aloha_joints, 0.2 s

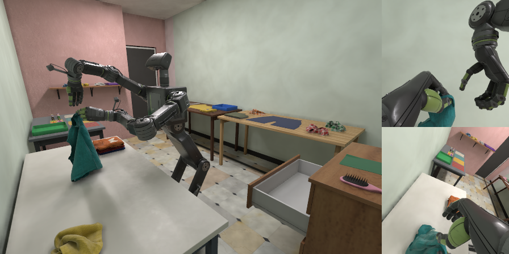R joints 123 0 -113 50 102 -113 140, 571 -95 1227, 20 8 -98, -14 -98 -11, 40, tips 15 19 125, 21 74 125, 4 74 125, -12 74 122, -28 77 109. L joints 72 26 -86 117 -27 -77 156, 546 -33 1184, 69 -72 -8, -68 -61 -41, 0, tips 15 -38 125, 17 -51 125, 6 -45 63, -10 -43 56, -22 -42 51. Torso joints 464. Base. Camera 642 1142 1370, -57 -78 -27, -81 59 -2
[1.252, 0.451, -1.499, 2.038, -0.465, -1.351, 2.725, 0.00, 0.015, -0.038, 0.125, 0.017, -0.051, 0.125, 0.006, -0.045, 0.063, -0.010, -0.043, 0.056, -0.022, -0.042, 0.051, 2.148, 0.002, -1.978, 0.878, 1.773, -1.973, 2.451, 0.42, 0.015, 0.019, 0.125, 0.021, 0.074, 0.125, 0.004, 0.074, 0.125, -0.012, 0.074, 0.122, -0.028, 0.077, 0.109, 0.464, 0.000, 0.000, 0.000]

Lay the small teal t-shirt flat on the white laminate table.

[1.251, 0.451, -1.498, 2.038, -0.465, -1.351, 2.725, 0.00, 0.021, -0.078, 0.103, 0.026, -0.013, 0.101, 0.006, -0.045, 0.063, -0.010, -0.042, 0.056, -0.021, -0.041, 0.051, 2.148, 0.003, -1.978, 0.879, 1.773, -1.973, 2.452, 0.42, 0.015, 0.019, 0.124, 0.021, 0.075, 0.125, 0.004, 0.074, 0.125, -0.012, 0.075, 0.121, -0.028, 0.077, 0.109, 0.464, 0.000, 0.000, 0.000]
